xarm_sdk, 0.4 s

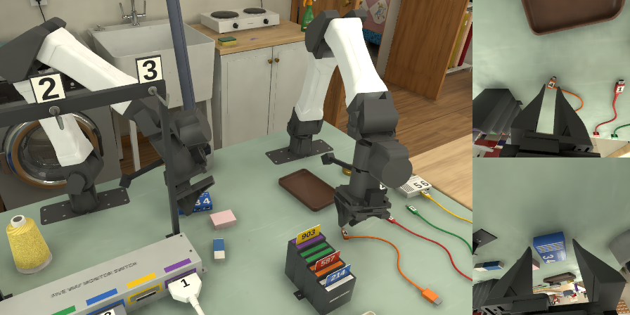R 165 -86 21, 4 40 -91, -99 17 3, 75. L 387 209 34, 19 -12 -97, 22 97 -8, 22. Camera 856 -271 607, -76 35 -55, 41 91 1
right.set_servo_cartesian([164.7, -86.3, 20.8, 178.0, 23.8, -100.4])
right.set_gripper_position(850)
left.set_servo_cartesian([386.5, 208.7, 33.7, -175.3, 12.3, 168.1])
left.set_gripper_position(247)

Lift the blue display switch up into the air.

right.set_servo_cartesian([162.8, -92.6, 20.4, 178.4, 41.1, -100.1])
left.set_servo_cartesian([397.2, 207.3, 43.7, -175.4, -6.2, 166.5])
